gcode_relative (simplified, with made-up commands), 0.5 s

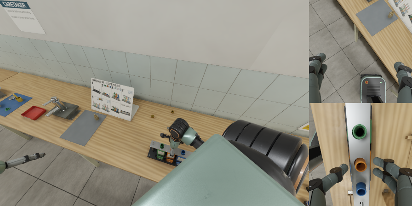R 277 -294 982, 1 -1 -100, 62 -78 1, 47, tips 0 -33 145, 12 32 146, -12 32 147. L 500 302 1207, 42 -6 -91, -2 -100 5, 126, tips 0 75 145, 12 -74 147, -12 -74 147. Base. Head -35 47. Camera 117 -45 1677, 55 -39 -73, -58 -82 0

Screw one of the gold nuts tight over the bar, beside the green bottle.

T1 G91 G1 X33.8 Y-30.3 Z16.8 A-0.3 B0.2 C23.1 S54.3
